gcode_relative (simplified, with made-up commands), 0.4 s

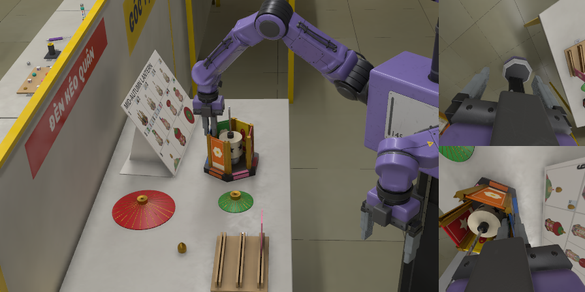R 260 -667 132, 0 0 -100, 60 -80 0, 15. L 528 181 327, 0 0 -100, 0 -100 0, 94. Base. Camera 1454 718 1239, -56 -63 -54, -73 69 -5

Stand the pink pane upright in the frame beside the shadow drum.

T1 G91 G1 X6.0 Y12.3 Z23.8 A0.0 B0.0 C0.0 S18.8
